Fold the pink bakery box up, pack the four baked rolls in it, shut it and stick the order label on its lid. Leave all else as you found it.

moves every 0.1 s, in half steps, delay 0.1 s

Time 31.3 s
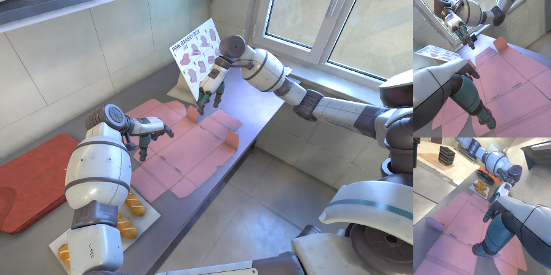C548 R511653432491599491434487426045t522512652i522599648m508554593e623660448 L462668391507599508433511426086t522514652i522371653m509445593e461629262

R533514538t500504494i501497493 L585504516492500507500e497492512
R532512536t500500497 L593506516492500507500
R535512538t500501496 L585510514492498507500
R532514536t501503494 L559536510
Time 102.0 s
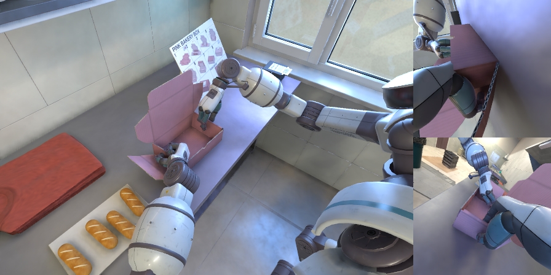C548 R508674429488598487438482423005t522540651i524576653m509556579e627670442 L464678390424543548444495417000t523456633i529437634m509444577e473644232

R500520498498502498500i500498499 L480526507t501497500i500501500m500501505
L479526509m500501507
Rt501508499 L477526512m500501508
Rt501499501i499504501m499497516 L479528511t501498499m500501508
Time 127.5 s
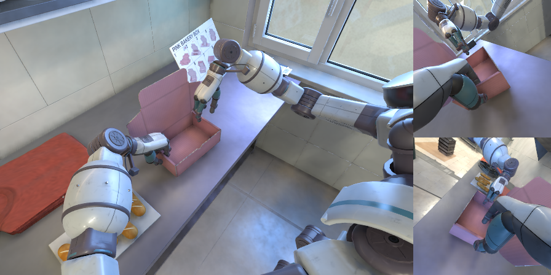C548 R507653425498600500428499430035t522520653i522596655m508553593e619657448 L466676381513598517434521428000t523454651i525430654m509443576e463627248

R485444481495564520500
R484446477495564518500
R482446477497564518500
R482446477497564520500
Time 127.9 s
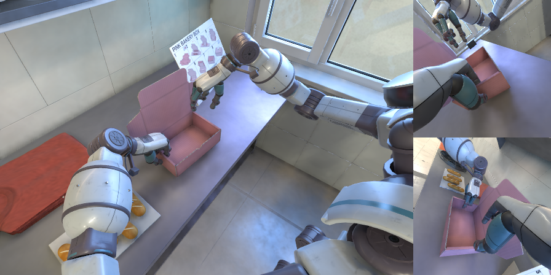C548 R504640420485599501406486470035t522520653i522596655m508554593e623658448 L466676381513598517434521428000t523454651i525430654m509443576e463627248

R481446479497564520500
R467442488499562522500
R450436499504558526500
R434432508510554529500
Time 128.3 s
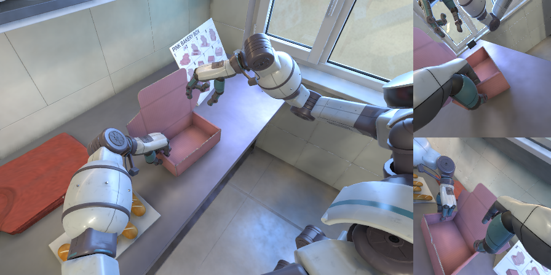C548 R500627416472596509406471515035t522520653i522596655m508554593e616658446 L466676381513598517434521428000t523454651i525430654m509443576e463627248

R423430517514554533500
R415430522514552533500
R415432522514550533500
R439456514512536523500
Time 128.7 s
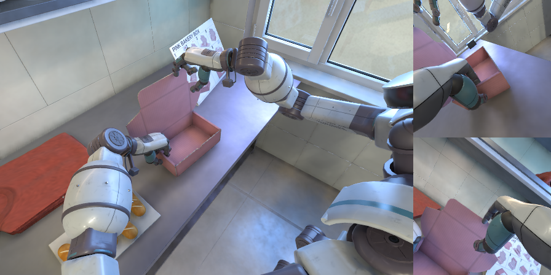C548 R486610420458586529427449546035t522520653i522596655m508554593e599653441 L466676381513598517434521428000t523454651i525430654m509443576e463627248

R470488506
R490504507
hold
hold
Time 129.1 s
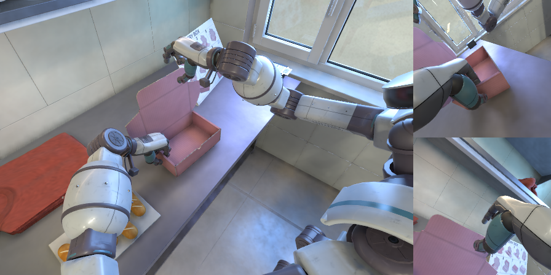C548 R479603421455580540441440554035t522520653i522596655m508554593e591650437 L466676381513598517434521428000t523454651i525430654m509443576e463627248

hold
R490508505
R488510507
R488510507
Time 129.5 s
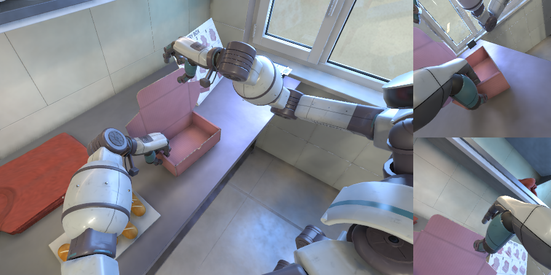C548 R479604422455580540441439554035t522520653i522596655m508554593e591650437 L466676381513598517434521428000t523454651i525430654m509443576e463627248

hold
hold
hold
R487514509t500503500i500497500
R481524513498500498500t500507500i501494500
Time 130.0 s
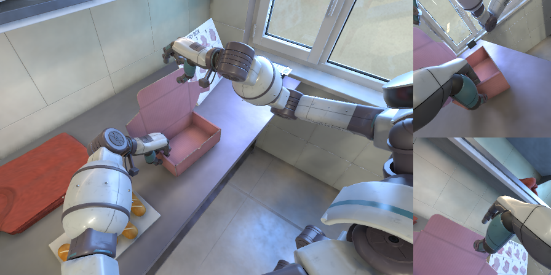C548 R478604422455580540441439554035t522520653i522596655m508554593e591650437 L466676381513598517434521428000t523454651i525430654m509443576e463627248

R481538513496500496500t500510500i501491500e508510499
R487546509t500511500i501489500e512514499
R490544507498500496500t500502500i500496500
R498538500500500498500t500507499i500492499m500500499
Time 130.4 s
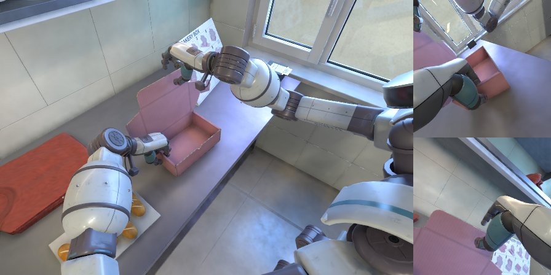C548 R476610424456581539440441555021t522529653i523588655m508554593e593652437 L466676381513598517434521428000t523454651i525430654m509443576e463627248

R524530474506500506500t500499500i500499500m500501500
R553528450513500513500t500503500i501496500e540542501
R560532444517500521500t499500500i500499500e552548503
R549536453522500525500t501514497i502487497m500500498e558548502
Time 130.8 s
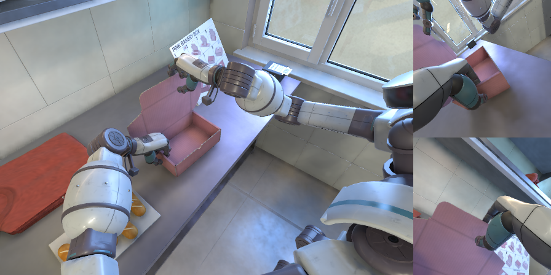C548 R482616418453577543443436552017t522532653i523584655m508554593e598659437 L466676381513598517434521428000t523454651i525430654m509443576e463627248

R519534479519500521500t502525492i503476492m500499496
R486528507515500515500t503528490i505472490
R466528526513500513500t502515494i503485494m500500496
R458536535513500513500t501506499i501491497m500500496
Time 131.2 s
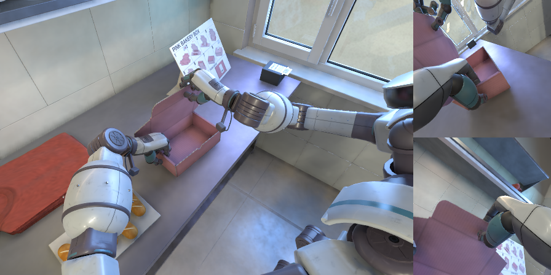C548 R488620413442562552454422542000t522550648i525569651m509554589e608667437 L466676381512598517434521428000t523454651i525430654m509443576e463627248

R452548537513500511500t501497502i500496500m500500496e526516500
R448558536511500511500t501492504i500500501m500500496e524516498
R446566534509498509500t500490504i500501501m500500497e520520495
R448570534508498505500t499487504i499504501m500500505e518522493
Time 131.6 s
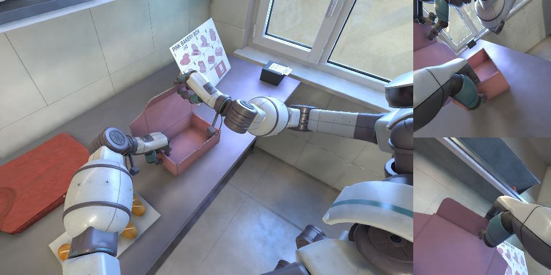C548 R481623420436550558464414535000t523549649i524577654m509555584e613669437 L466676381512598517434521428000t522454651i525430654m509442577e463627249

R454564531506498504500t499490502i499500500m500499507e512518493
R464550524504498504500i500496499m500500508e510512493
R477534514i502490498m500500507
Ri502487498m500501508
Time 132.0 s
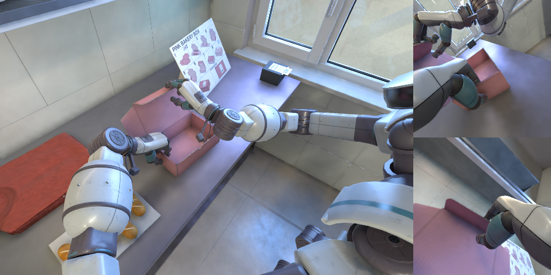C548 R474633426433544560468410530016t521536653i522591656m509554589e615673436 L466676381512598517434521428000t523454651i525430654m509442577e463627248

Ri502484498m499501507
R492506503500500498500i502482497 L494506502500500500500
Ri503479496
Ri503478496
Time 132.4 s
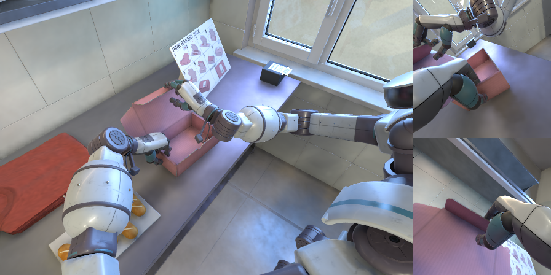C548 R473633426433543561469410529017t521535653i522591656m508554595e615673435 L466675381511598517434520428000t523454651i525430654m509443578e463627248

Ri503477495
R496510500i504476495
Ri504475494m500502502 L498512502
R492522503i504474493 L500530500498500494500
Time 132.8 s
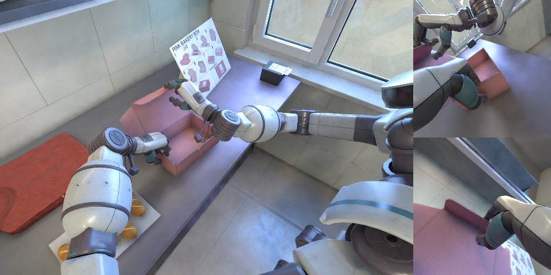C548 R473633427433542561469409529015t521535653i522589656m508553595e615673436 L465675381512598517434520428000t523455651i525430654m509443578e463627248

R490532505i504474493m500502501 L502546498495500492500
R483542511506498506500i503478493 L502550498
R475546516515500517500m500500498e513520489 L502550498
R479540511513500513500i502490496m500499498e509516491
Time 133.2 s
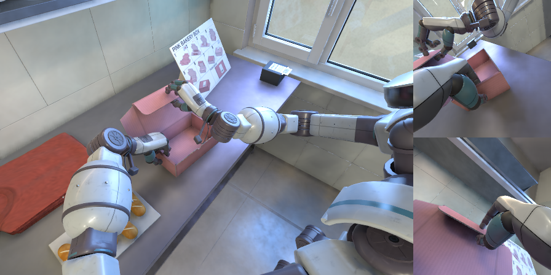C548 R472635427432540562471408527008t521535653i524573653m508555596e616675434 L466676381513598517434521428000t522455651i525431654m509442577e463628249

Ri501494498m500499498
Ri500498500m500499498
R492510505i500501501
R492506505500500498500t500499500i499505501
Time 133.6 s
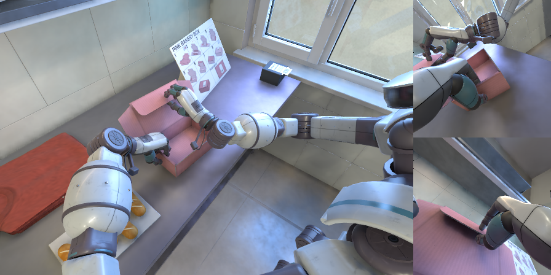C548 R471639428430531564477405522005t521535653i525568651m508555594e617677433 L465676381513598517434521428000t522455651i525431654m509442577e463628249

R492484507t500495500i498510502
R492456507t500494500i498514502
R494426506498500496500i498514502e477464520
R501410510493500492500i498510501e474450528
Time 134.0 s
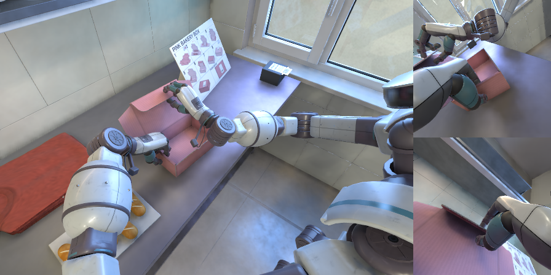C548 R470634429430531564477405521014t521532653i523579654m508554593e616676434 L465676381513598517434521428000t522455651i525431653m509442577e463628249

R519422521481500479500i499504500e484444535
R540450527468500466500i500501500e497444538
R552464533461500458500e501438540
R554472534461500455500e495434538
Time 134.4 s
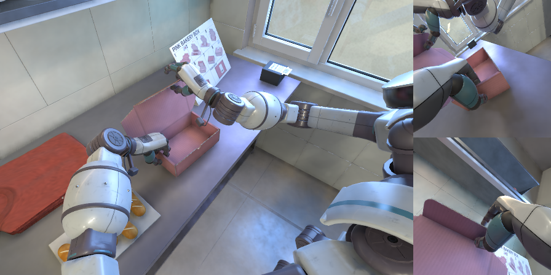C548 R476619431435549559464413533023t522527653i522587654m508554593e613665441 L465676381513598517434521428000t522455651i525431653m509443576e463628248

R552474535459500453500e488432535
R550478535459500453500t500502500e484434529
R550482533465496454500e492440525
R550492529471488458500t500501500e506452524
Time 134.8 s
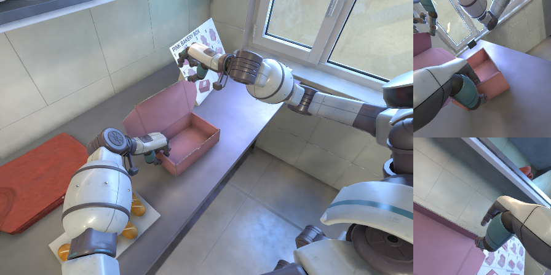C548 R489613437456581540440441555021t522529653i523587655m508554593e612651448 L465676381513598517434521428000t522455651i525431653m509443576e463628248

R548506523484476465500t500499500
R545524517496464474500
R545538511507454480500
R543544507513448485500
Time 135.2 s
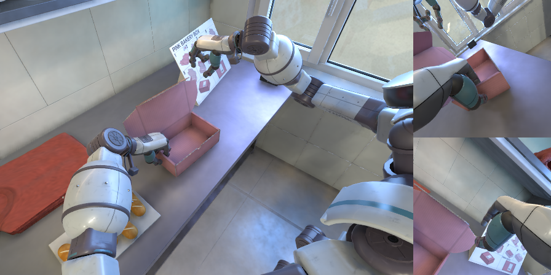C548 R502614441474593524420465548021t522529653i523587655m508554593e618645453 L465676381513598517434521428000t522455651i525431653m509443576e463628249

R542548505515444487500
R542550505515442487500
R542550505515442487500
R542550505513444487500
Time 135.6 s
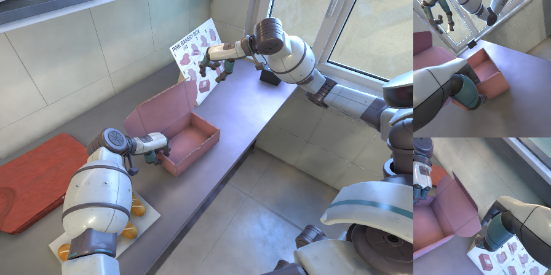C548 R512622441474593525405472509021t522529653i523587655m508554593e637647457 L465676381513598517434521428000t522455651i525431653m509443576e463628248

R540550505513444487500
R538550505513444485500
R530540506511454487500
R520532505507468491500
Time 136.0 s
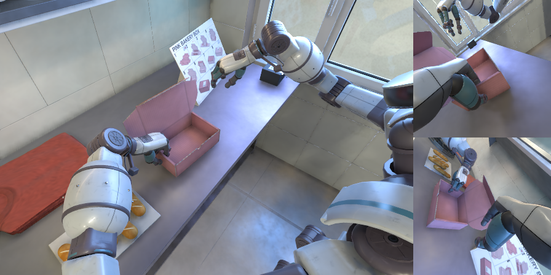C548 R523631442473593525407482466021t522529653i523587655m508554593e652647458 L465676381513598517434521428000t522455651i525431653m509443576e463628248

R508522503504482496500
hold
hold
hold
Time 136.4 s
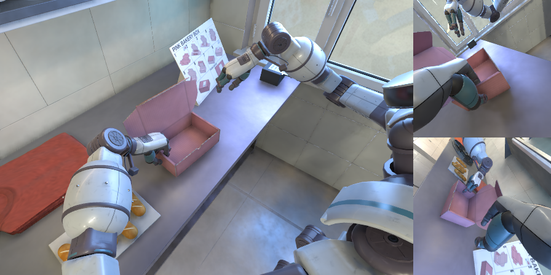C548 R526635442472593525413487452021t522529653i523587655m508554593e656647458 L465676381513598517434521428000t522455651i525431653m509443576e463628248

hold
R494504502
R496504502
hold
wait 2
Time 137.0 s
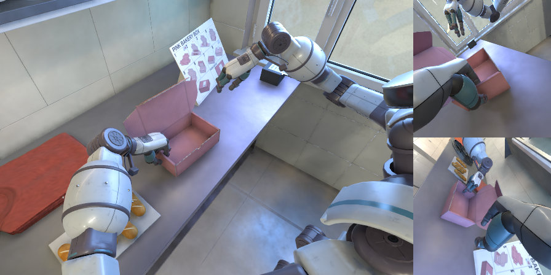C548 R527635442472593525413487452021t522529653i523587655m508554593e656647458 L465676381513598517434521428000t522455651i525431653m509443576e463628248

L502546502494500498500t500494498i501507498m500501501
L502544504492498501500t500499500i500501500m500500501
L502542504492498499500t500501500i500499500
L500538500
L500536500t500500499i500498500
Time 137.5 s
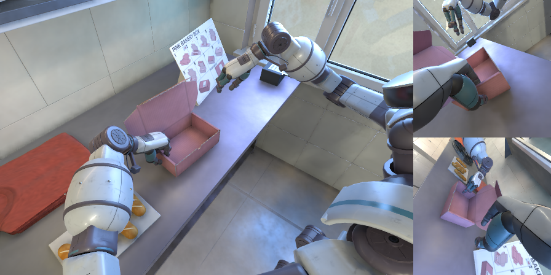C548 R527635442472593525413487452021t522529653i523587655m508554593e656647458 L466676382511598515435518427001t522458652i525431654m509443575e463627249

L500530500i499497500
R496502502 L500514500492500501500t500504500i499493500m500501503e497492508
L500492502488500505500t500510501i498488501m500502510e493480515
L502462504484500507500t500515501i498486501m499504514e489470523
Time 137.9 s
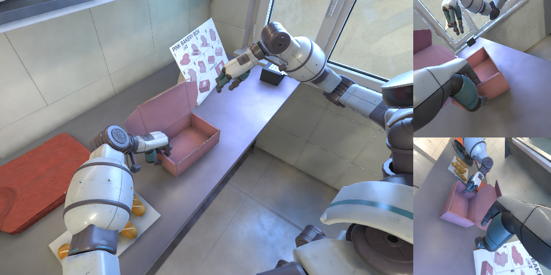C548 R526635442473593525413487452021t522529653i523587655m508554593e656647459 L466676382510599513434517426004t522459651i524427654m509443575e463626250

L502430504485500511500t500514501i498486501m499501514
L502410504487500511500t500513501i499487500m500500504
L500412500489500509500t500509501i499490500m500500503
L491444483494502506500t500505500m500500502
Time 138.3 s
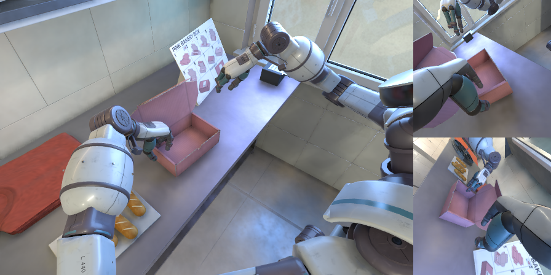C548 R526635442473593525413487452021t522529653i523587655m508554593e656647459 L466663382504600503434504425028t522476653i522409655m509446590e460619254

L479478459e504482466
L465494428502504502500e512486435
L456492409504506502500m500500501e518486417
L453490401506506504500e522486414
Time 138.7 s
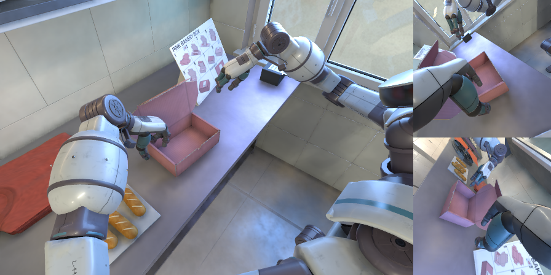C548 R526635442473593525413487452021t522529653i523587655m508554593e656647459 L462655374500600501432501426036t521481653i521404655m509446592e461615248

R500502500 L453492403504504504500e525486418
L453494403504506502500e527484422
L454498407504506502500
L463518424502504502500
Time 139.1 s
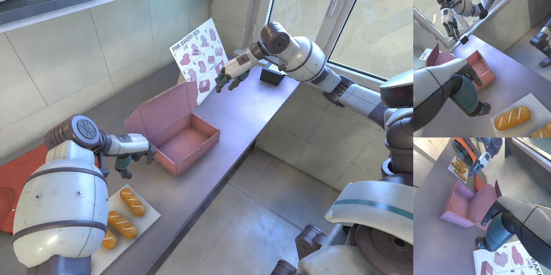C548 R526635442473593525413487452021t522529653i523587655m508554593e656647459 L452653353498600506429502429036t522481653i521404655m509446593e466612230

L476544447500502502500
L488558475
L498554494
L500532502
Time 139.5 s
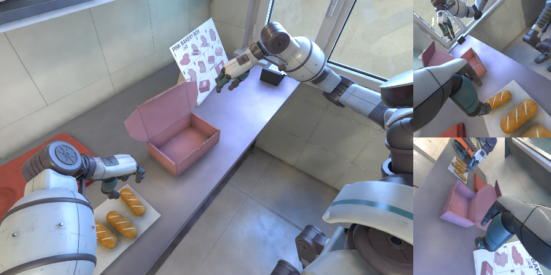C548 R526635442473593525413487452021t522529653i523587655m508554593e656647459 L446660341496600508428503431036t522481653i521404655m509446593e470611221

L500512500
L500500500
hold
hold
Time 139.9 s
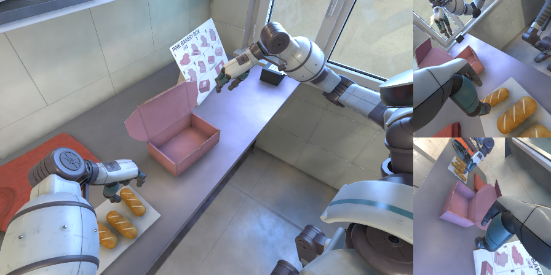C548 R526635442473593525413487452021t522529653i523587655m508554593e656647459 L446664341496600507428502431036t522481653i521404655m509446593e470612221

hold
L502500500
L504498500
hold
hold
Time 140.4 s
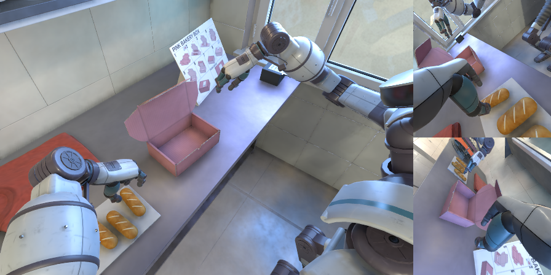C548 R526635442473593525413487452021t522529653i523587655m508554593e656647459 L446664341496600507428502431036t522481653i521404655m509446593e470612221

L500500500
hold
L500508500t500498500i500502500
L500534498t499495500i500505500
L500560496t500495500
L500568496t500496500i501505500
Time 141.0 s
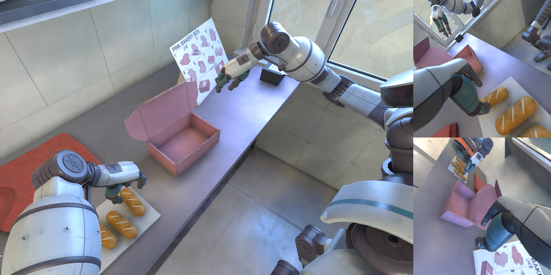C548 R526635442473593525413487452021t522529653i523587655m508554593e656647459 L446669341496600507428502431031t521478653i522407655m509446593e471613221

L500560500t500497500i500505500e500508502
L500540500t500497500i501505500e500500500
L500522500t500497500i500505500
Lt500497500i500505500
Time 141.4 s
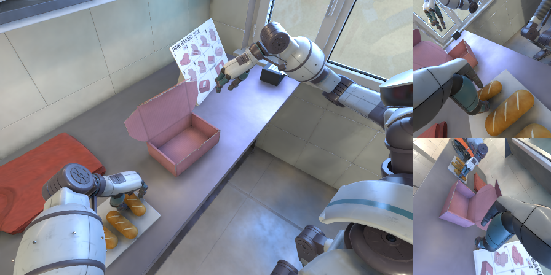C548 R526635442473593525413487452021t522529653i523587655m508554593e656647459 L446679340496600507428502431025t521474653i522412655m509446593e471615221

L502510500t500497500i500505500
Lt501496500i501505500
Lt501499500i500502500
Lt501495500i501505499m500500498
Lt501491499i501508498m500501496
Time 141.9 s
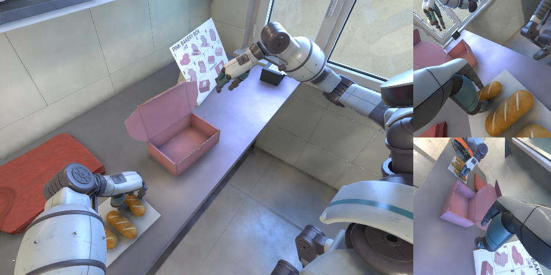C548 R526635442473593525413487452021t522529653i523587655m508554593e656647459 L446679340496600507428502431023t521474653i523416655m509446593e471615221

Lt501490499i501508498
Lt502489498i501508498m500500496
Lm500500496
Lm500500496
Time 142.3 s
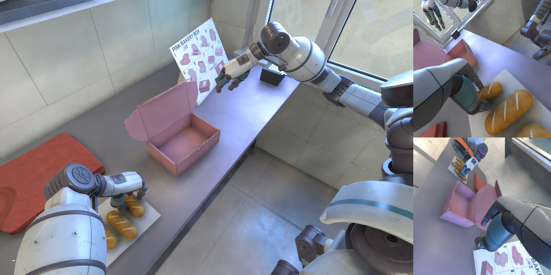C548 R526635442473593525413487452021t522529653i523587655m508554593e656647459 L446679340495600506428501431020t520473653i523419654m509446588e471615221

Lm500500496
Lm500500496
hold
Lm500500496
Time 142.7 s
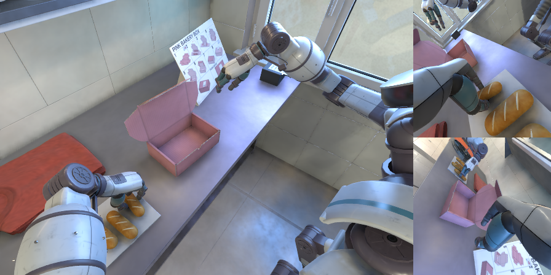C548 R526635442473593525413487452021t522529653i523587655m508554593e656647459 L446679340495600507428501431019t521472653i523419654m509446583e471615221

L500508502
L500504502
L500498502m500498499
L500490500
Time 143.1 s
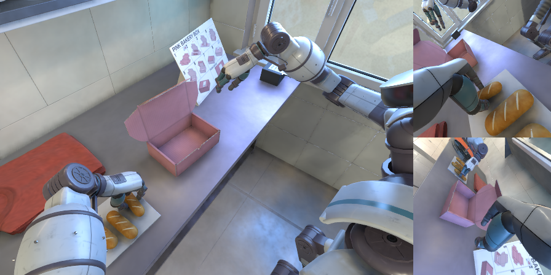C548 R526635442473593525413487452021t522529653i523587655m508554593e656647459 L446679340496600507428501431018t521471653i523420654m509446580e471615221

L500476500
L500456500
L500434502
L502410506
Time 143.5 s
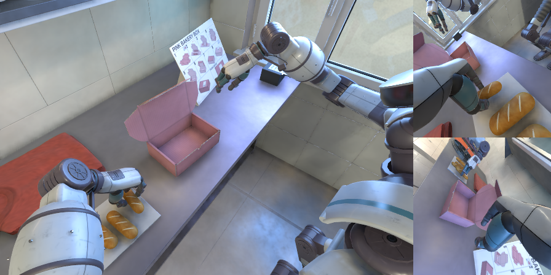C548 R526635442473593525413487452021t522529653i523587655m508554593e656647459 L446673341496600507428502431018t522470653i523420654m509444579e471614221

L511400519504500498500
L531424546508500497500
L549456571510500495500e484500533
L562484592512500493500e481508543
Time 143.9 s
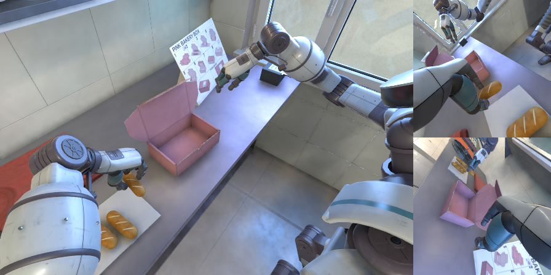C548 R526635442473593525413487452021t522529653i523587655m508554593e656647459 L451655347497599511428506431018t522470652i523420654m509444579e470612222

L569494604516500493500e479516551
L573502607516500495500e480524557
L573500605518500495500e482524557
L573500605518500493500e484526559
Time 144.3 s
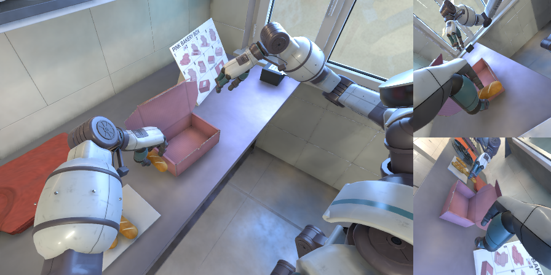C548 R526635442473593525413487452021t522529653i523587655m508554593e656647459 L465654370501598520429515432018t522470652i523420654m509444579e465615233

L573500605518498493500e484526565
L573500607518498495500e486528567
L573500607518500495500e487526575
L573500605518500493500e491530575
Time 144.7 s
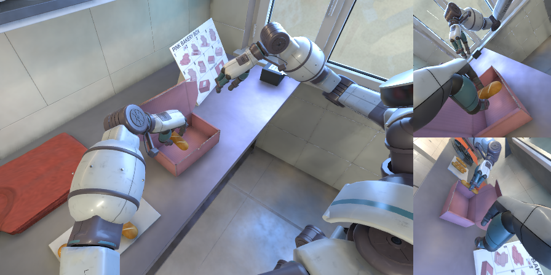C548 R526635442473593525413487452021t522529653i523587655m508554593e656647459 L481653392506595531430526433018t522470652i523420654m509444579e462620248

L569508600518498495500e495532575
L558532582514498495500e500536562
L544558561512500497500e505542544
L524588534e509550521
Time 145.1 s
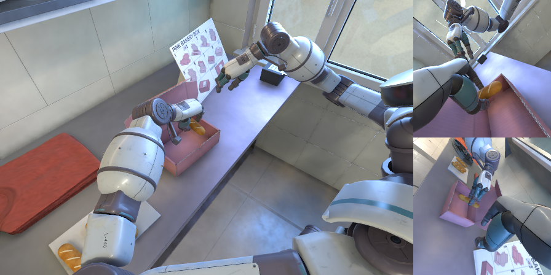C548 R526635442473593525413487452021t522529653i523587655m508554593e656647458 L495657412509591540432535436018t522470652i523420654m509444579e460626264

L511602513e512550505
L504592502e512542497
L502564500e508528497
L500532500
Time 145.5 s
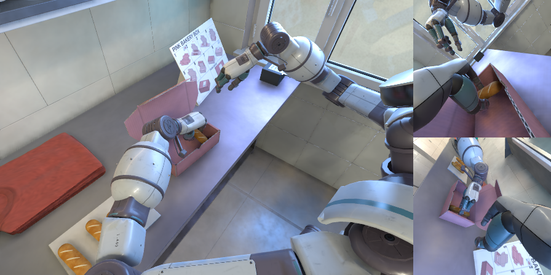C548 R526635442473593525413487452021t522529653i523587655m508554593e656647458 L497676415510590543431537437018t522470652i523420654m509444579e462635267

hold
hold
hold
Lt500495499i500505499
